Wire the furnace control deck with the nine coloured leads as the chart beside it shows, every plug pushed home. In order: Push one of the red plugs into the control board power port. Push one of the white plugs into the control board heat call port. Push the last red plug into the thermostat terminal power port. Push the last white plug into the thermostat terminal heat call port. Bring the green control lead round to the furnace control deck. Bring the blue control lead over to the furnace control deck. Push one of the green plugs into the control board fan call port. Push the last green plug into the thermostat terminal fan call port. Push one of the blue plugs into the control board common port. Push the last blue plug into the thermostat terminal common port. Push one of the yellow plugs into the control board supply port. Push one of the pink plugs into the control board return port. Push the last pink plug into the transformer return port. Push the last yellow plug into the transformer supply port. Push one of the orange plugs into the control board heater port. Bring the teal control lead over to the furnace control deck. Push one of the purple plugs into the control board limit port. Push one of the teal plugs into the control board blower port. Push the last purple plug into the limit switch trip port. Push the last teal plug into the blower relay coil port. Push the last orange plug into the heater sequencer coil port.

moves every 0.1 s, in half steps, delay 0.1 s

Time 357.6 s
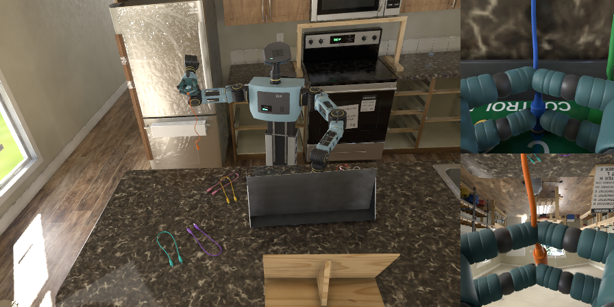C532 R432660656494558419600500493000t519496608i519505608m481504605r481494605e428695737 L584765569500600498600500499000t519504606i519494610m481491606r481510606e623701636

Li500479501m500481505r500518505
L502500502t500512502i500486501m500486503r500513503
Li500494500m500494501r500505501
Lt500504500m500499500
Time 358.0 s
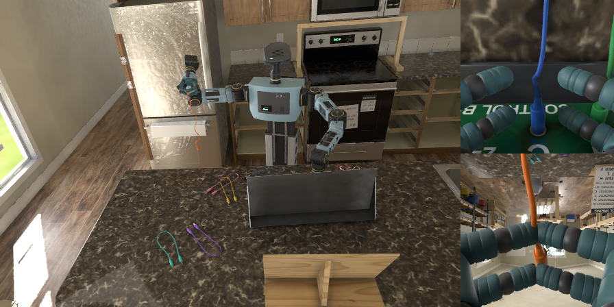C532 R432660656494558419600500493000t519496608i519505608m481504605r481494605e428695737 L584766569500600499600500498033t519523610i519474610m481474610r481526610e623701636

hold
hold
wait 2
L501496504
L501490506
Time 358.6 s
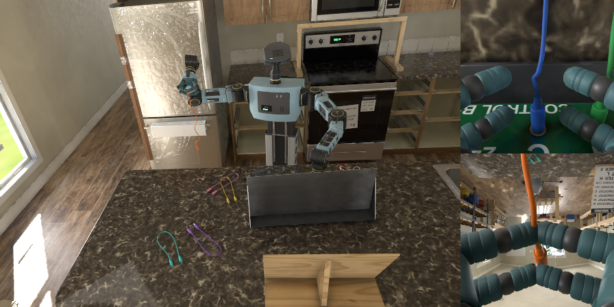C532 R432660656494558419600500493000t519496608i519505608m481504605r481494605e428695737 L584766569500600499600500498036t519526610i519474610m481474610r481526610e622701636

L502478516
L502460533
L499448550500508500500
L490448573502522500500
